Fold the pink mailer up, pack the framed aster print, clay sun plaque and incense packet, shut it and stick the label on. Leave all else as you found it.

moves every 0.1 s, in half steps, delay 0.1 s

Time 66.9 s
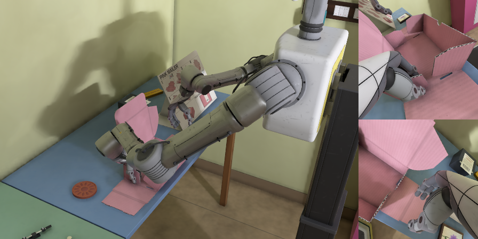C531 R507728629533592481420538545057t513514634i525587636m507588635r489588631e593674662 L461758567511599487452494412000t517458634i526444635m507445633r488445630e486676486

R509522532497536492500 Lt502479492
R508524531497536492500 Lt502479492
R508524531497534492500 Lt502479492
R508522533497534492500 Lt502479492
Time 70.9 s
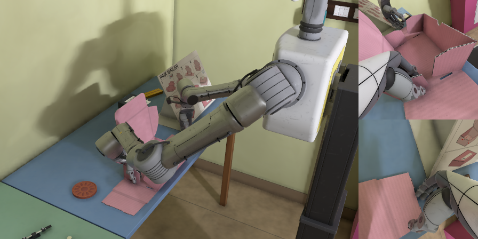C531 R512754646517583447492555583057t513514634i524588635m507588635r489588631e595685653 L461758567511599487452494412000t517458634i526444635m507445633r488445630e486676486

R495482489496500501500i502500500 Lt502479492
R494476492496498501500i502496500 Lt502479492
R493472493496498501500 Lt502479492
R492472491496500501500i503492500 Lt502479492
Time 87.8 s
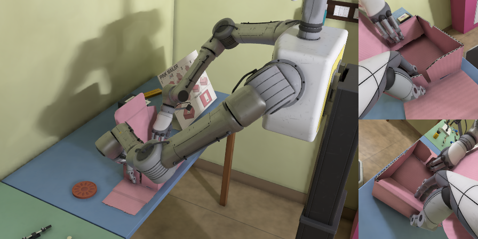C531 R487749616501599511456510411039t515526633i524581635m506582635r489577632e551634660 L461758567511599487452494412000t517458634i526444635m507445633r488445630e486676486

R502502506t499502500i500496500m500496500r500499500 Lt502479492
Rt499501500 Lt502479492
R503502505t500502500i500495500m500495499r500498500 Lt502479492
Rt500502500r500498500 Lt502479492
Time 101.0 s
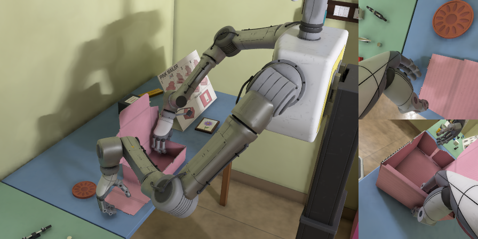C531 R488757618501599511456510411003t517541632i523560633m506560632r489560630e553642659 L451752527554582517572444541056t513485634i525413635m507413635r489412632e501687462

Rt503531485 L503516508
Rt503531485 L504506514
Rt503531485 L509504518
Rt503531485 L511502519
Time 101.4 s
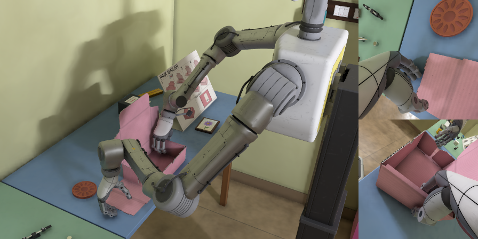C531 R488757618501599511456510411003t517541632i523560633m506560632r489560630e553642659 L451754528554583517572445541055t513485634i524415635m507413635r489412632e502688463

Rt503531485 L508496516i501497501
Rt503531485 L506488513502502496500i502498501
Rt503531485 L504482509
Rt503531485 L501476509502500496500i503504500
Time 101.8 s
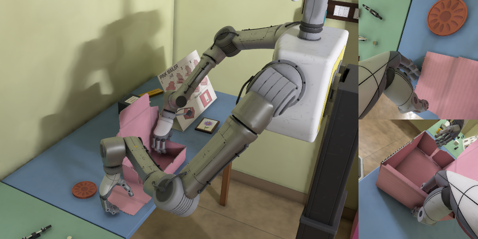C531 R488757618501599511456511411003t517541632i523560633m506560632r489560630e553642659 L453753530555582517572444541059t513485634i523408636m507413635r489412632e502688464

Rt503531485 L501474509502500496500i503506500
Rt503531485 L502472511504502495500i503508500
Rt503531485 L504470514i502509500
Rt503531485 L507470517505502497500i502511500
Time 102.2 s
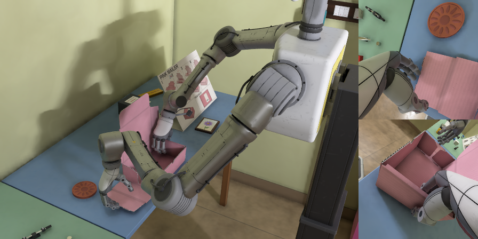C531 R488757618501599511456511411003t517540632i523560633m506560632r489560630e553642659 L453747530556581517571442541060t513485634i524406636m507413635r489412632e501687464

Rt503531485 L508470519i502512499e489492502
Rt503531485 L509470521504502495500i502513499
Rt503531485 L511472524i502512499
Rt503531485 L513472527504502495500i501510499
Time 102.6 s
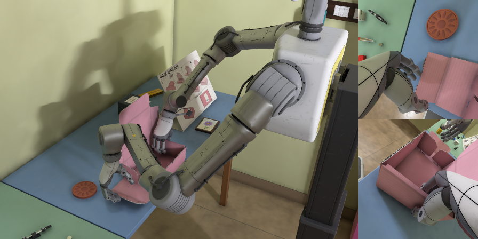C531 R488757618501599511456511411003t517541632i523560633m506560632r489560630e553642659 L454741533557580518570441540057t513485634i526411635m507413635r489412632e499685464

Rt503531485 L514472524503502493500
Rt503531485 L509470521i499497501e484490506
Rt503531485 L511472519505502497500i498493501e479482494
Rt503531485 L514472522510502501500e488484489
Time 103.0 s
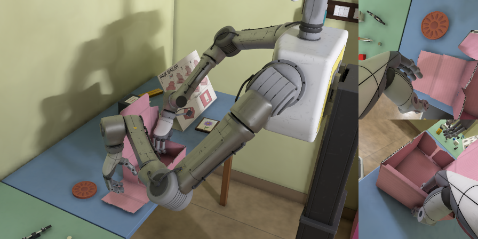C531 R488757618501599511456510411003t517541632i523560633m506560632r489560630e553642659 L457734538559578520569438539054t513485634i526418635m507413635r489412632e497685466

Rt503531485 L518474524511502502500e501496490
Rt503531485 L523476523512504504500
Rt503531485 L522476526513504506500i500499500
Rt503531485 L521474524513502506500
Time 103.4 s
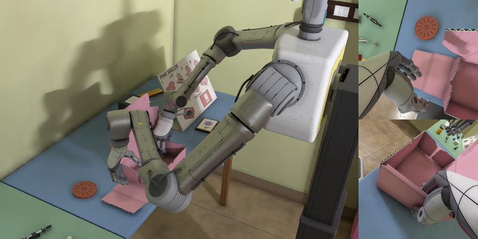C531 R488757618501599511456510411003t517541632i523560633m506560632r489560630e553642659 L461728543558578525571437531056t513485634i525414635m507413635r489412632e497683463

Rt503531485 L517482518509502503500
Rt503531485
Rt503531485
Rt503531485
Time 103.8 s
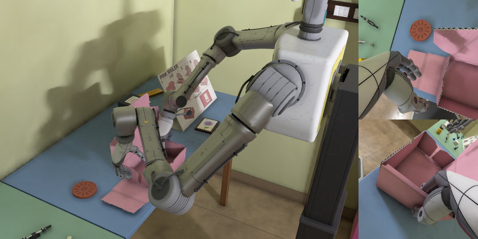C531 R488757618501599511456510411003t517541632i523560633m506560632r489560630e553642659 L464725546556578529573437527056t513485634i525413635m507413635r489412632e498685462

Rt503531485
Rt503531485
Rt503531485
Rt503531485 L499500503
Rt503531485
Rt503531485
Rt503531485
Rt503531485
Rt503531485 L494500494497500499500
Rt503531485 L479506468491498501500
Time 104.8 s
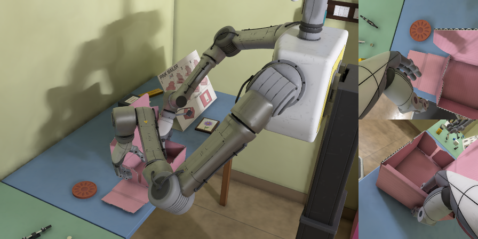C531 R488757618501599511456510411003t517541632i523560633m506560632r489560630e553642659 L464725546556578529573437527056t513485634i525413635m507413635r489412632e498685463

Rt503531485 L461512442487496502500
Rt503531485 L453514430484496501500
Rt503531485 L453518430484496501500
Rt503531485 L461536442484496501500
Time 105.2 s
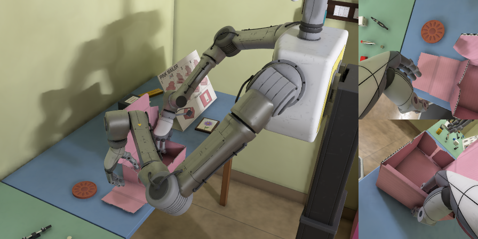C531 R488757618501599511456510411003t517541632i523560633m506560632r489560630e553642659 L456727535555580523573440534056t513485634i525413635m507413635r489412632e497682459

Rt503531485 L471554457487498502500
Rt503531485 L487572480
Rt503531485 L499576498
Rt503531485 L503546505
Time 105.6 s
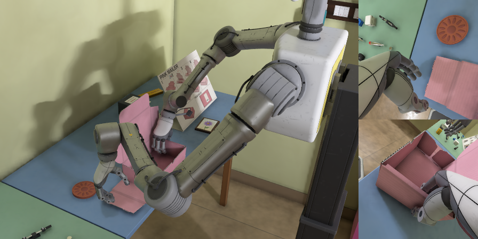C531 R488757618501599511456510411003t517541632i523560633m506560632r489560630e553642659 L450738525555582517572444540056t513485634i525413635m507413635r489412632e497681457

Rt503531485 L502516503
Rt503531485
Rt503531485
Rt503531485 L501504504e494496502
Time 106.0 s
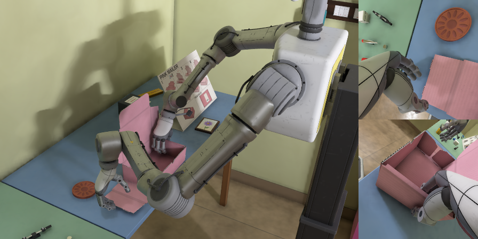C531 R488757618501599511456510411003t517541632i523560633m506560632r489560630e553642659 L450745526554582517572444540056t513485634i525413635m507413635r489412632e498683458

Rt503531485 L502518503
Rt503531485 L504532502
Rt503531485 L504534502
Rt503531485 L502530503
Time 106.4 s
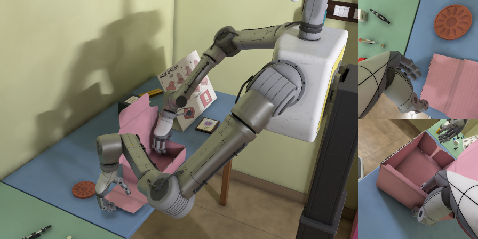C531 R488757618501599511456510411003t517541632i523560633m506560632r489560630e553642659 L451748526554582517572444540056t513485634i525413635m507413635r489412632e498683458

Rt503531485 L501526502
Rt503531485 L502522503
Rt503531485 L503512508
Rt503531485 L506504513
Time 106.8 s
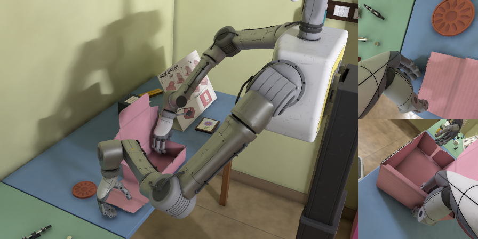C531 R488757618501599511456510411003t517541632i523560633m506560632r489560630e553642659 L451754526554582517572444540056t513485634i525413635m507413635r489412632e500685460

Rt503531485 L510502515
Rt503531485 L510502515499500498500
Rt503531485 L507502514i501497501
Rt503531485 L507500514
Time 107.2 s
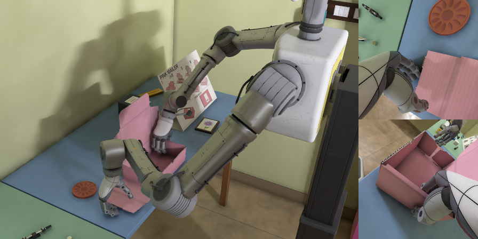C531 R488757618501599511456510411003t517541632i523560633m506560632r489560630e553642659 L453754529554583517573444541056t513485634i524414635m507413635r489412632e500686462

Rt503531485 L505492511
Rt503531485 L504484507501500497500i501497500
Rt503531485 L501478504502500496500
Rt503531485 L501474504502500496500
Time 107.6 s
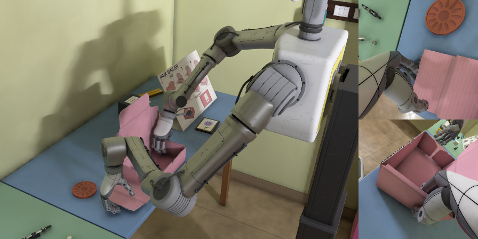C531 R488757618501599511456510411003t517541632i523560633m506560632r489560630e553642659 L454752531555582517572444541057t513485634i525411636m507413635r489412632e500686463

Rt503531485 L501474504i500501500
Rt503531485 L502474506501500497500
Rt503531485 L502472511502500496500i500502500
Rt503531485 L503470512502500496500
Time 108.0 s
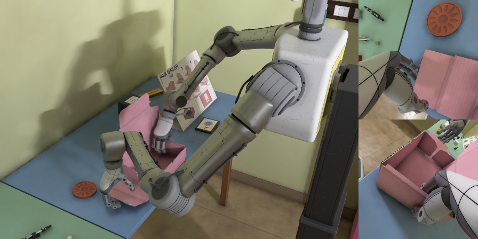C531 R488757618501599511456510411003t517541632i523560633m506560632r489560630e553642659 L454747531556581518571442540057t513485634i525411636m507413635r489412632e499685462

Rt503531485 L504470514502500496500i500502499
Rt503531485 L506470516
Rt503531485 L507472517502500496500
Rt503531485 L508472519i500502500
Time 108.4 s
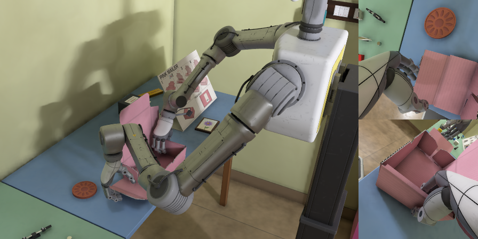C531 R488757618501599511456510411003t517541632i523560633m506560632r489560630e553642659 L455740534558579519569440539057t513485634i525412635m507413635r489412632e497684463

Rt503531485 L509472521502502496500e488490511
Rt503531485 L511470519
Rt503531485 L514472522504502499500
Rt503531485 L518474524508502502500
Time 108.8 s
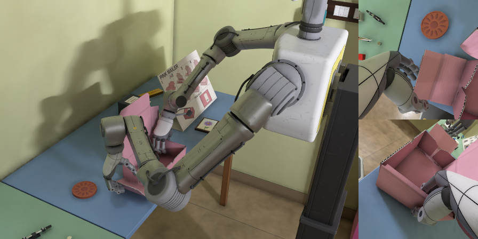C531 R488757618501599511456510411003t517541632i523560633m506560632r489560630e553642659 L457734538559578520568438538057t513485634i525412635m507413635r489412632e496683464

Rt503531485 L521476524512502504500
Rt503531485 L521476524513504506500
Rt503531485 L523476523512504504500i499503501
Rt503531485 L521478520512504504500
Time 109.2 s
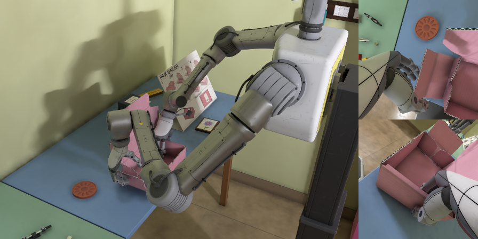C531 R488757618501599511456510411003t517541632i523560633m506560632r489560630e553642659 L461728543557578525571438532057t513485634i525412635m507413635r489412632e498684463

Rt503531485 L512486514
Rt503531485
Rt503531485
Rt503531485
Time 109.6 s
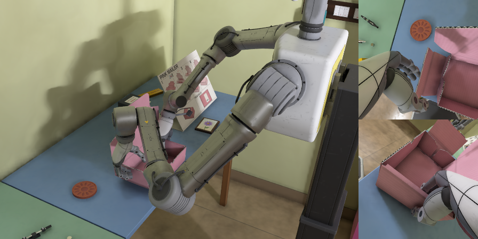C531 R488757618501599511456510411003t517541632i523560633m506560632r489560630e553642659 L464725546556578528573437527056t513485634i524413636m507413635r489412632e499685462

Rt503531485 L502500503501500502500t500502500i501500500m500498500r500498500
Rt503531485 L510500508502504511500t500503500i501498499
Rt503531485 L518500512502510518500t500502500i501499499
Rt503531485 L522498514502512521500t499504500i500495499m500496500r500496500
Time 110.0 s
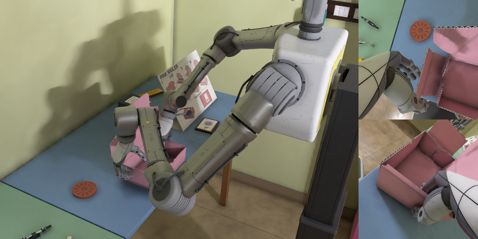C531 R488757618501599511456510411003t517541632i523560633m506560632r489560630e553642659 L465725547554579528575440526059t512487634i525412636m507411635r489411632e500685462

Rt503531485 L522498514503510522500t500502500i500498500m500498500r500498500
Rt503531485 L522500514503510522500t499504500i500495500m500496500r500496500
Rt503531485 L523500516503512522500t500502500i500498500m500499500r500499500
Rt503531485 L523500516503512522500t499504500i500495500m500496500r500496500
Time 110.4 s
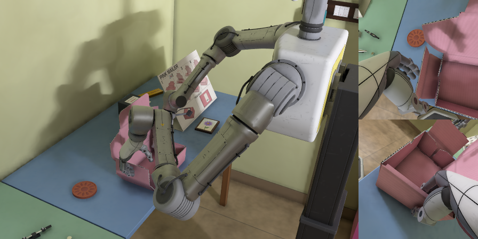C531 R488757618501599511456510411003t517541632i523560633m506560632r489560630e553642659 L469725549542587526586453518066t512490634i525407635m507408635r489407632e502687460

Rt503531485 L522502514503510522500t500502500i500498501m500498500r500498500
Rt503531485 L522502514503510522500t499505500i501495501m500495500r500495500
Rt503531485 L523500513503512522500t500502500i501498500m500498500r500498500
Rt503531485 L523500513503512522500t499505500i501496500m500495500r500495500e506504491
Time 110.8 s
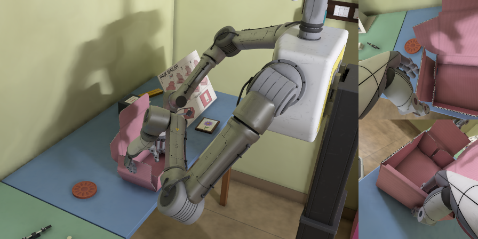C531 R488757618501599511456510411003t517541632i523560633m506560632r489560630e553642659 L473725552528593524594469510075t511494634i525401636m507404635r489404632e505689458

Rt503531485 L521502513503510522500t499506500i500495500m500494500r500494500
Rt503531485 L516504513504510524500i500496500
Rt503531485 L515508512505512526500
Rt503531485 L513514508504512528500t499504500i500496500m500496500r500496500
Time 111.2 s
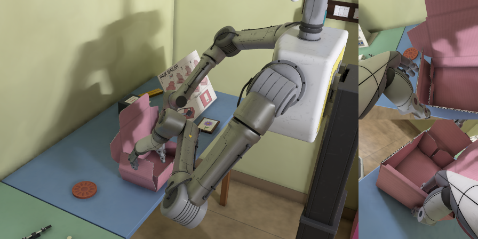C531 R488757618501599511456510411003t517541632i523560633m506560632r489560630e553642659 L476725554515596524599484503087t510500634i525395635m507398635r489398632e508690457

Rt503531485 L511518505506512530500
Rt503531485 L509518506507512532500
Rt503531485 L506520506507512532500i501501500
Rt503531485 L506520506505514533500e518502481
